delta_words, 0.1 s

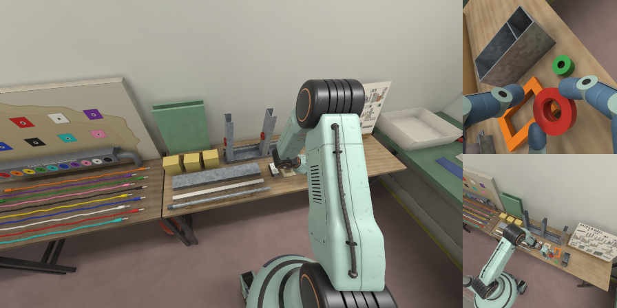R 403 676 476, 78 59 22, -48 78 -40, 40, tips 0 -24 145, 28 12 146, -27 12 146. Base. Head -12 50. Camera 759, 0 77 64, 100 0 0

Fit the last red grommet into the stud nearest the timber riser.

R left 14 up 11 away 25 tipnear 9 ccw 16 tipright 7 close 15t500500500i491499498m508498498 B500500500
